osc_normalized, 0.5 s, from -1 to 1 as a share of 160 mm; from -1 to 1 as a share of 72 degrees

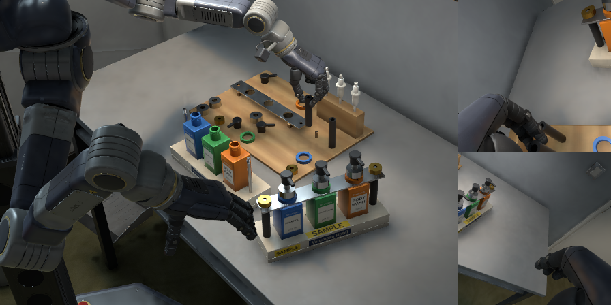R 271 -521 384, 0 0 -100, 98 20 0, 96, tips 15 -12 123, 21 106 124, 4 106 125, -13 107 122, -28 104 102. L 607 100 151, 0 0 -100, -88 47 0, 9, tips 15 -33 124, 24 -58 125, 6 -58 125, -10 -40 61, -21 -39 55. Base. Camera 212 -1287 1160, 10 77 -63, 98 -19 -7

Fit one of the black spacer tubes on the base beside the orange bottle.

[0.000, 0.000, 0.000, 0.000, 0.000, 0.000, -1.00, 0.000, 0.000, 0.000, 0.000, 0.000, 0.000, 0.000, 0.000, 0.000, 0.000, 0.000, 0.000, 0.000, 0.000, 0.000, -0.498, -0.444, 0.269, 0.005, 0.006, 0.153, 1.00, -0.001, -0.019, -0.012, 0.002, 0.009, -0.001, 0.000, 0.000, 0.000, 0.001, 0.001, -0.017, -0.004, -0.007, -0.013, 0.000, 0.000, 0.000]
